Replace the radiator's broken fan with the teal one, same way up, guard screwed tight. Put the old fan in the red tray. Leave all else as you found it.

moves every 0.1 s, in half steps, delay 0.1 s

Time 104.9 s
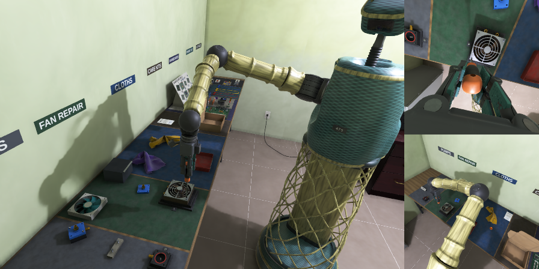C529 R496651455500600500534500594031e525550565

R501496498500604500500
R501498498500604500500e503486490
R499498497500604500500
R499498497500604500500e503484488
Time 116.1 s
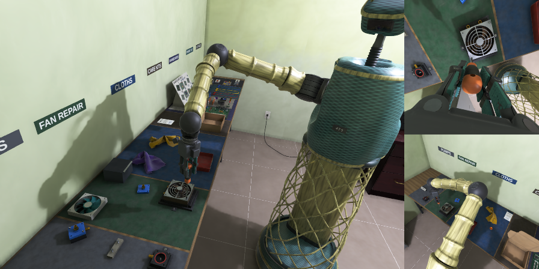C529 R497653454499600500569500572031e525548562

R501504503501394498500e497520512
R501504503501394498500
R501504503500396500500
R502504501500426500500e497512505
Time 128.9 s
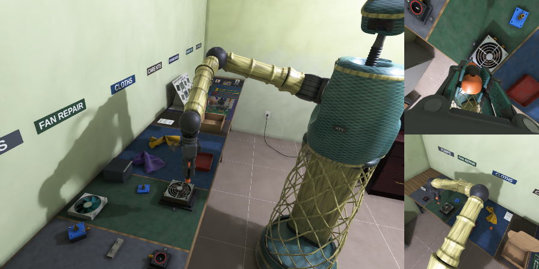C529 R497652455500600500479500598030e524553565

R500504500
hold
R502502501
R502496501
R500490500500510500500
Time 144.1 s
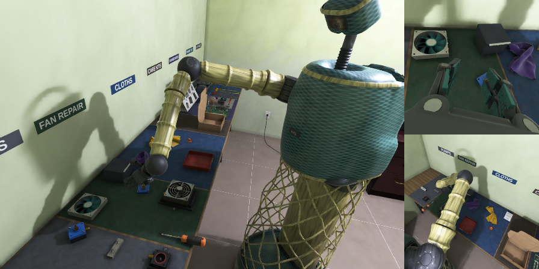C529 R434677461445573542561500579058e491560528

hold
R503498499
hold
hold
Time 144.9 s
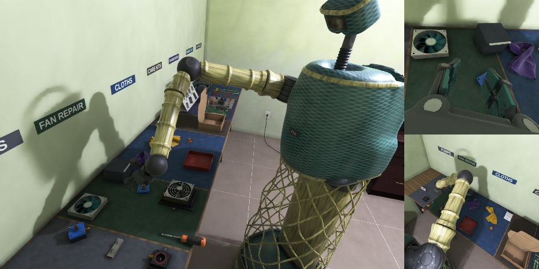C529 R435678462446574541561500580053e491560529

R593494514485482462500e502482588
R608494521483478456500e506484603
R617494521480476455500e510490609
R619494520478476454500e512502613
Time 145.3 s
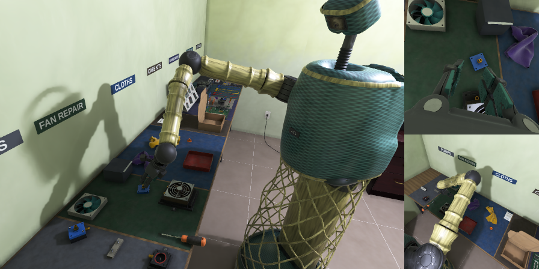C529 R453677465462588528549494587044e491555545

R619492520477476456500e515510612
R617496519476474457500e518520606
R607502518476476462500e518528595
R570522512484484474500
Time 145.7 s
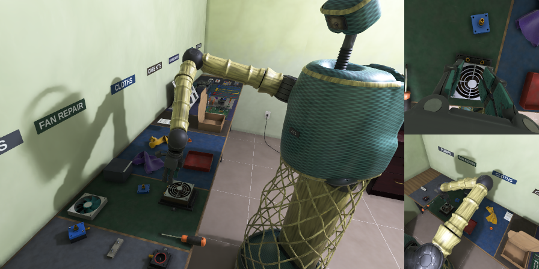C529 R478676469488599508531496595044e494557568

R531538504493494488500
R510530498498498495500
hold
hold
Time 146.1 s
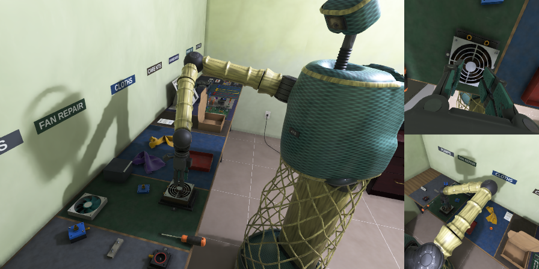C529 R488681471499600500523500597044e495562575

hold
R496514498
R493530497498502499500
R495542497e495528493
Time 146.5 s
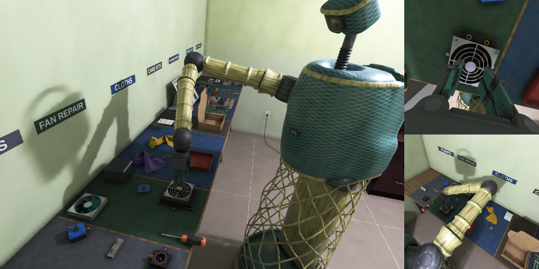C529 R488682471500600500523500597044e495562575

R498544499e494530490
R501536498e494522488
R501522498e497512496
R503512499
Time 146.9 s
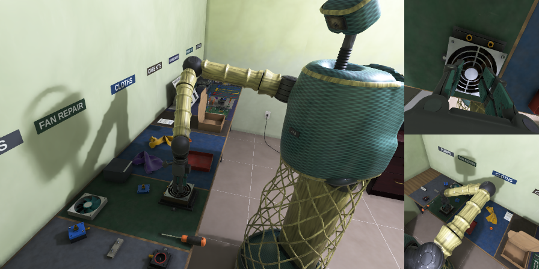C529 R487691471500600499524501597044e494567572

hold
hold
R500498500500500500460
R500498500500500500460
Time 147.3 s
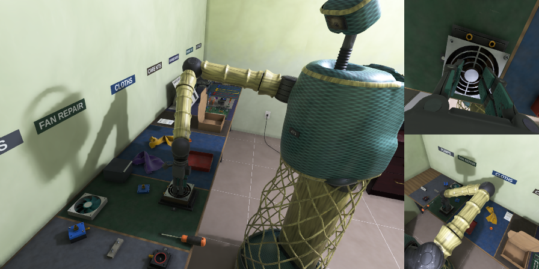C529 R487692471500600499524501597044e494569572

R500500500500500500460
R500500500500500500474
hold
hold
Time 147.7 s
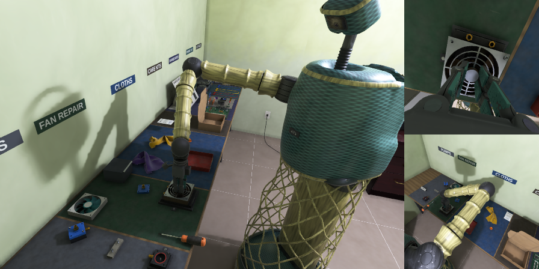C529 R487692471500600499524501597025e494568572

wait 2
R500494500
R500488500
R503484499
R503484499
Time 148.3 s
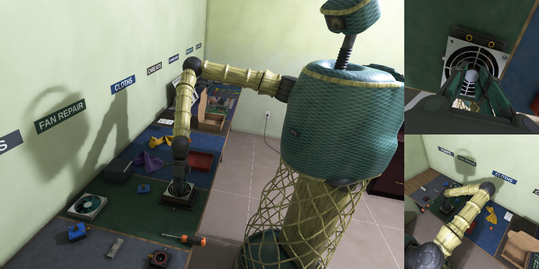C529 R487691471500600499524501597025e494568573

R500490500
R500496500
hold
hold
hold
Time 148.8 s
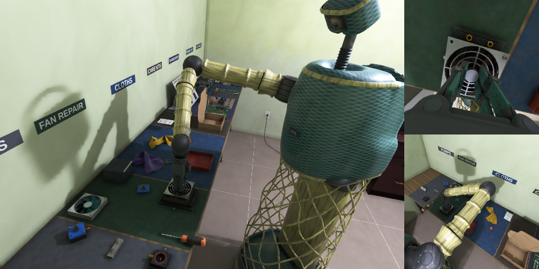C529 R487689471500600499524501597025e494566573

hold
R501500498
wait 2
R501498498
hold
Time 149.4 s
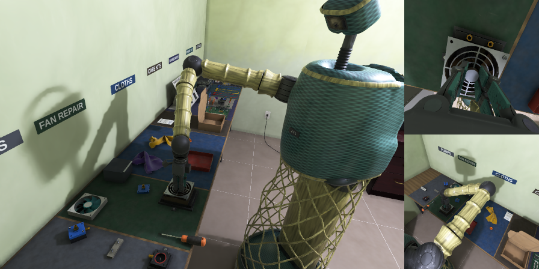C529 R487689471500600499524501597025e494566573

hold
R500490500
R500478500
R503458499e506482514
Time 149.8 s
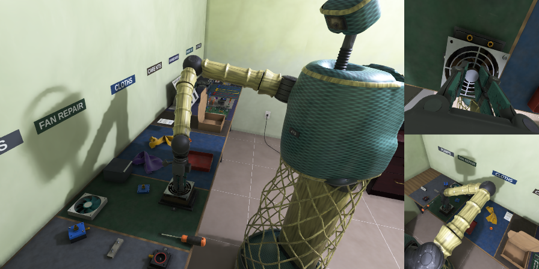C529 R487688471500600499524501597025e494566573

R501442498e508476515
R491438505500502500500e510472516
R475444510500506500500e511476523
R448462521500512500500e511488528
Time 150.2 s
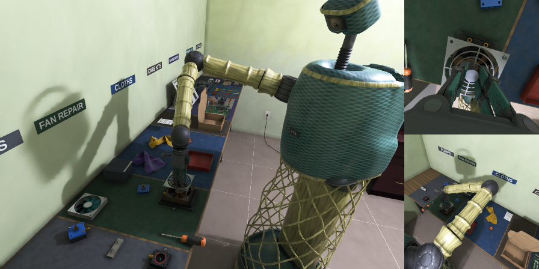C529 R485676471500600499525501597025e496561576

R424482534501518498500e509498527
R407496541501522498500e507502521
R400500545502522501500e505508518
R401500543501522503500e504510515
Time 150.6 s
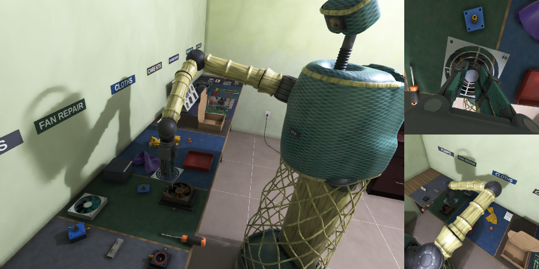C529 R468673479501600499538500592025e498560582

R401498543501524503500e502510510
R401498543501524503500e500512504
R401498543500524500500e499510502
R401500543500524500500e497512496
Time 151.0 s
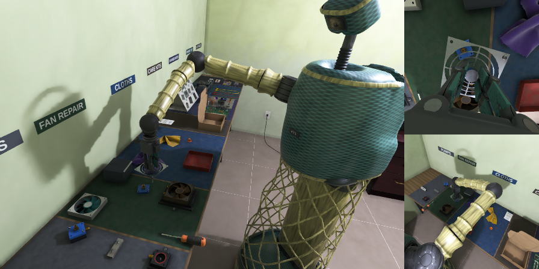C529 R447672488500600500554500584025e498562584

R401498543501524503500e494516490
R401498543501522503500
R401498543501522503500
R402498542501524503500
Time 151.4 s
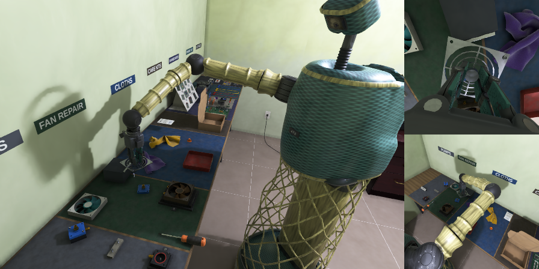C529 R425672497501600500567500574025e497565582

R403498540501524503500e488522470
R405500541502522501500e488530465
R412502540502520501500
R441510525501514503500
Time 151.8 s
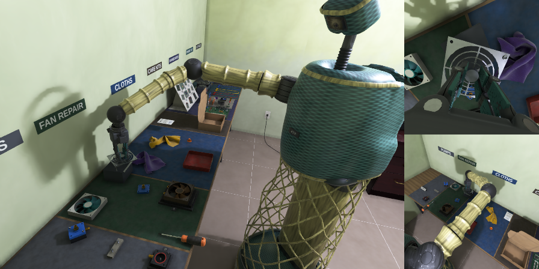C529 R404673506501600500579499561025e494571575

R474516508
R496514500
hold
R504498497
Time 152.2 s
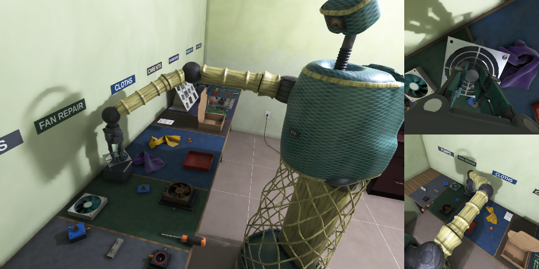C529 R398675509500600500582500558025e493574571

hold
hold
R501504498
R501510498
R501522498
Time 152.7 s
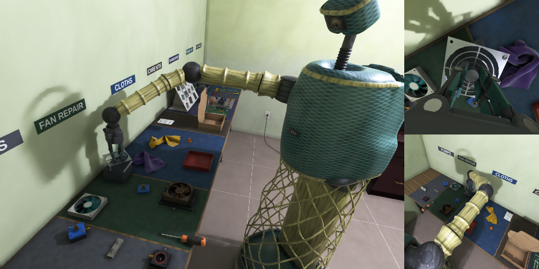C529 R398676509500600500582500558025e493574571

R501532498
R501536498
R501530498
R501520498
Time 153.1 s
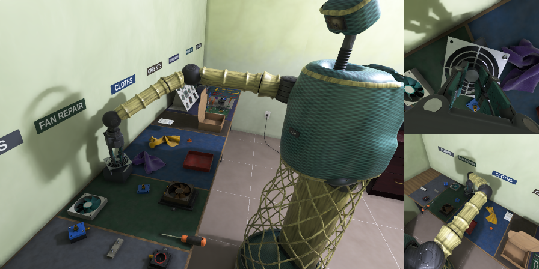C529 R398682509500600500582500558025e492577569

R500510500
hold
hold
R503500499
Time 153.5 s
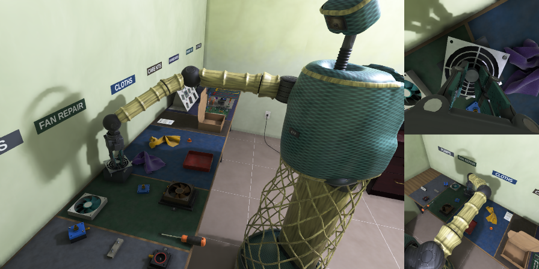C529 R398685509500600500582500558025e492579568

hold
hold
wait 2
R502502501498500499500
R502504501e500510504
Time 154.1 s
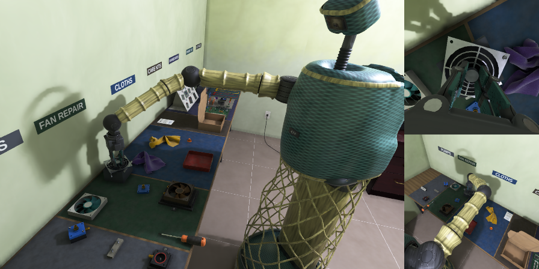C529 R398685509500600500582500558025e492579568

R502506501e500512504
R501506498
R501498498
hold
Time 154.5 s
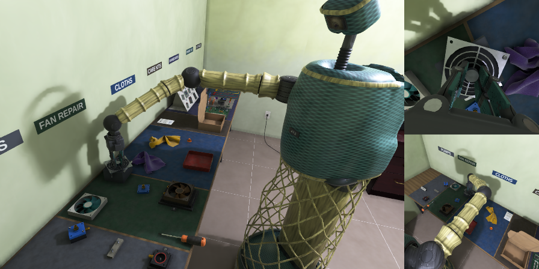C529 R398686509500600499582500558025e492581568

hold
hold
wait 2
R501498498500500500519
hold
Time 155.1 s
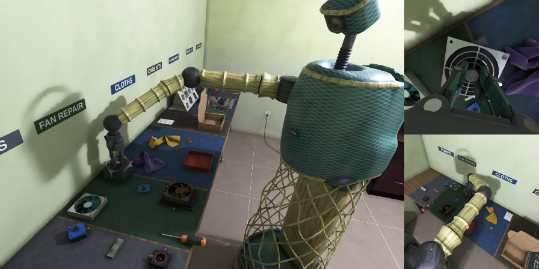C529 R398686509500600499582500558025e492581569

hold
hold
hold
hold
R501482498
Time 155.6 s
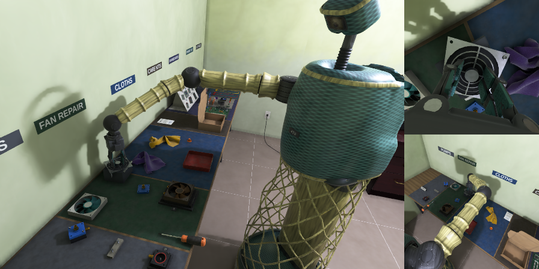C529 R398686509500600499582500558044e492581568

R504466497
R514450489
R533450478501502498500
R559466460
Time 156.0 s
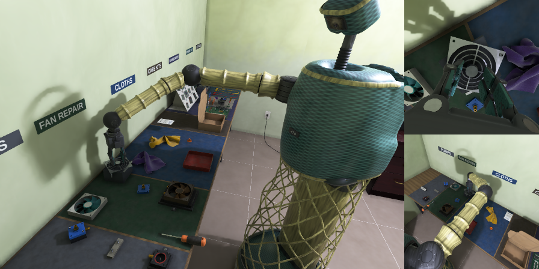C529 R399681508500600499582500558044e492577570

R584490445504502497500e507468517
R597502438504502497500e506476514
R598502434502502496500e504478506
R598502434502502496500e501482498
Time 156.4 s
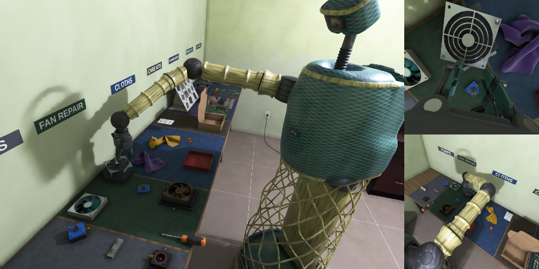C529 R415676498501600501583499556044e494569574

R599502432502502496500
R601504433502502496500
R601504433500502496500e497484483
R598504434500504496500e496488480
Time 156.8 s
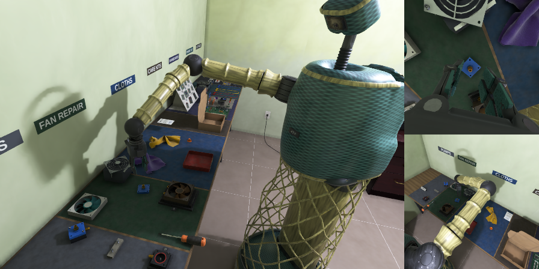C529 R436677484502600502583497555044e494564573

R598504434502504496500e494488471
R598504434502502496500e494486466
R598506436502502496500e493492463
R585512443502502496500e492500465
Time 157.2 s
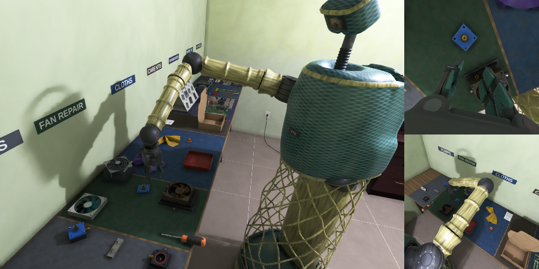C529 R458678471504600503585494553044e493561567

R568524455
R539538474
R513542491
R502528501
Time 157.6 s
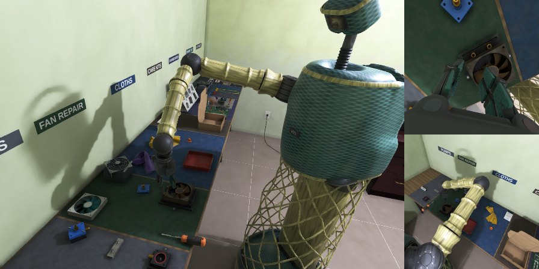C529 R472683462506600504585493552044e492562559

R500510500
hold
hold
hold
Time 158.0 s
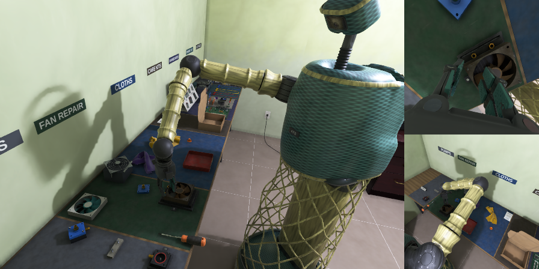C529 R473687462506600504585493552044e491564558

R500502500
R497504501500502500500
R497506501
R500508500
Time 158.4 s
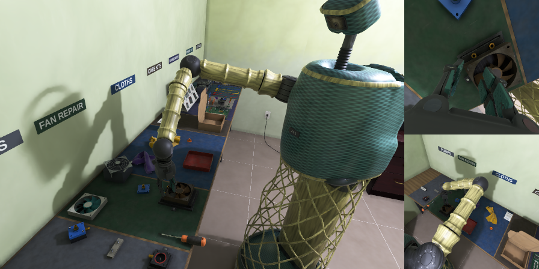C529 R472687462506600504585493552044e491564558

R500510500
R500510500e499510502
R500510500e499512502
R502510501
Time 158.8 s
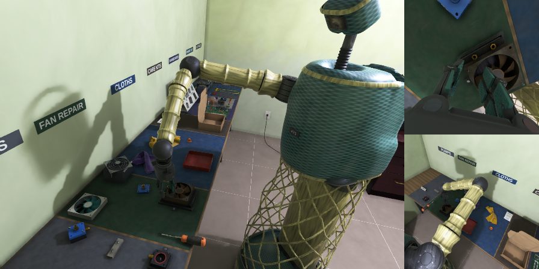C529 R472689462506600504585493552044e491565558

R503510499
R501508498
R500508500
R500510500
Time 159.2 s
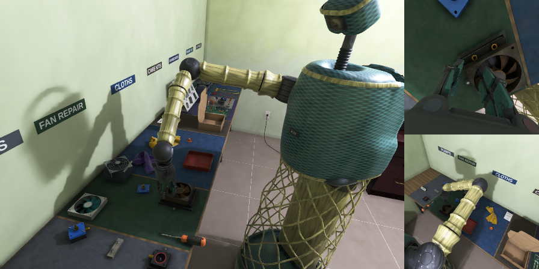C529 R472692462506600504585493552044e491567557

R500510500
R501508498
R501508498
R502508501
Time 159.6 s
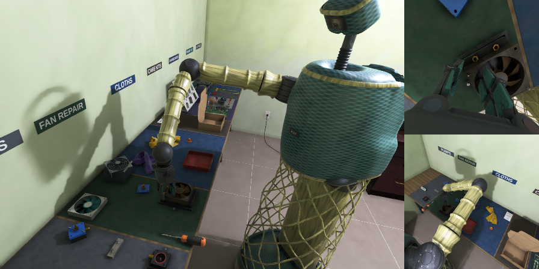C529 R472694462506600504585493551044e490568557

hold
R500500500
hold
hold
hold
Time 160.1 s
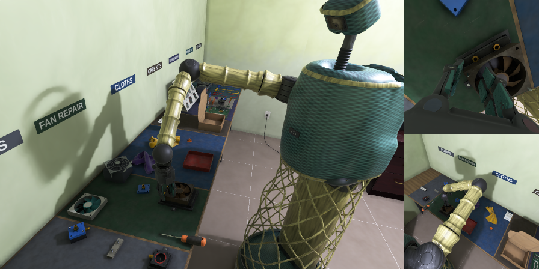C529 R472694462506600504585493552044e490568556

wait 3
R502500501
hold
hold
R500502500500500500460
R500502500500500500460
R500502500500500500460
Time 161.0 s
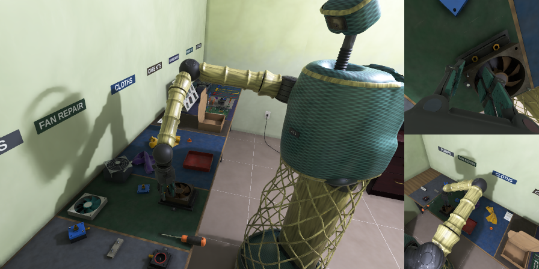C529 R472694462506600504585492551032e490568557

R501502498
R501500498
hold
R501498498
R501494498
